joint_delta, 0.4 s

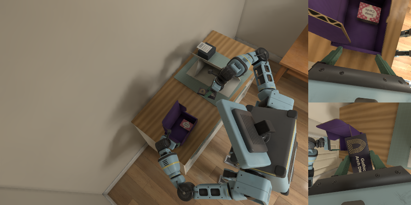R joints 125 68 -73 131 98 -79 69, 424 -228 326, 43 33 -84, 2 -93 -35, 59. L joints 91 30 -70 77 94 -79 -59, 560 104 78, -9 -46 -88, -98 19 0, 100. Torso joints 439. Base. Camera 307 429 1562, 31 -34 -89, -90 -41 -16

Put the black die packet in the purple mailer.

R493287393457368403689496 L498499494502490504503500 T499 B500500500
